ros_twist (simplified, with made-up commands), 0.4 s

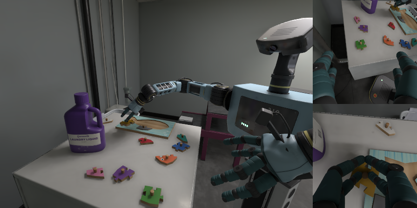R 509 -524 99, 51 -41 -75, -62 -78 0, 0, tips 19 -6 130, 19 7 130, -19 13 132, -19 -13 132. L 443 113 232, 34 -69 -64, -85 -52 10, 112, tips 19 66 131, 19 -66 131, -19 -66 131, -19 66 131. Base. Camera 711 276 464, -43 -84 -33, -89 45 2

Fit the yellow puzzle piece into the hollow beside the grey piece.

right_twist: {linear: {x: -0.082, y: -0.006, z: 0.000}, angular: {x: 0.02, y: 0.00, z: -0.72}}
right_gripper: {position: 0.000}
right_thumb: {thumb_x: 0.000, thumb_y: 0.000, thumb_z: 0.000}
right_index: {index_x: 0.000, index_y: 0.000, index_z: 0.000}
right_middle: {middle_x: 0.000, middle_y: 0.000, middle_z: 0.000}
right_ring: {ring_x: 0.000, ring_y: 0.000, ring_z: 0.000}
left_twist: {linear: {x: 0.000, y: 0.000, z: 0.000}, angular: {x: 0.00, y: 0.00, z: 0.00}}
left_gripper: {position: 0.112}
left_thumb: {thumb_x: 0.000, thumb_y: 0.000, thumb_z: 0.000}
left_index: {index_x: 0.000, index_y: 0.000, index_z: 0.000}
left_middle: {middle_x: 0.000, middle_y: 0.000, middle_z: 0.000}
left_ring: {ring_x: 0.000, ring_y: 0.000, ring_z: 0.000}
cmd_vel: {linear: {x: 0.000, y: 0.000}, angular: {z: 0.000}}
